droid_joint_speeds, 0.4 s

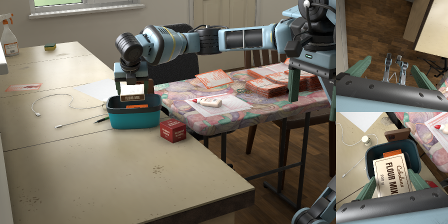R joints 108 55 -69 69 52 -110 116, 559 -576 863, -16 -47 -87, -94 34 -1, 84. L joints 142 37 -81 118 113 -100 85, 401 130 1015, 0 0 -100, 0 -100 0, 110. Torso joints 328. Camera 985 720 1326, -37 -85 -38, -91 41 -4

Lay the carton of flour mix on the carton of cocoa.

[-0.08, 0.15, 0.03, -0.02, 0.00, 0.11, -0.09, 0.27, 0.00, 0.00, 0.00, 0.00, 0.00, 0.00, 0.00, 0.00, 0.000]
